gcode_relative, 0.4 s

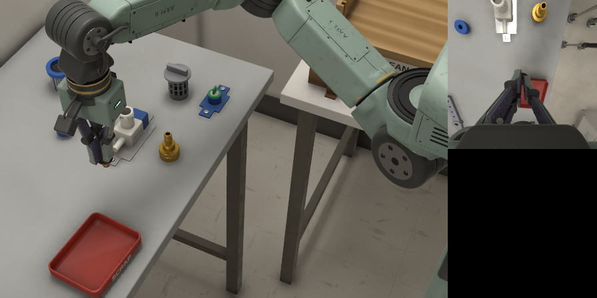R 656 264 985, 0 -1 -100, -99 -12 0, 3. Camera 107 800 1820, 34 -57 -75, -86 -52 0

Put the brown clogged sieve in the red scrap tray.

G91 G1 X-33.9 Y73.4 Z-18.1 A0.0 B0.0 C0.0 S0.2
